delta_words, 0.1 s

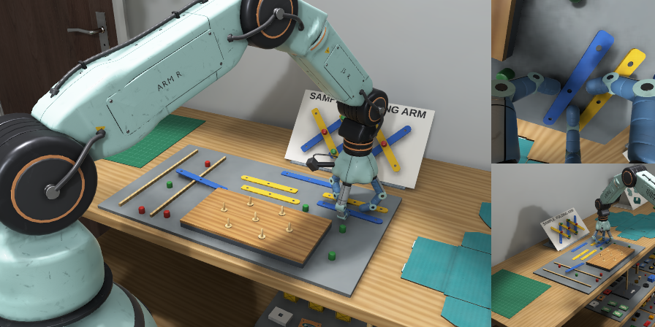R 221 607 901, -1 100 0, 54 1 84, 36, tips 0 -26 132, 23 13 132, -22 13 132. Base. Camera 618, -1 47 88, 100 1 0

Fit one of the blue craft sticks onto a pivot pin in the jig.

R down 4 tipaway 0 open 1t500500500i500500500m500500500 B500500500
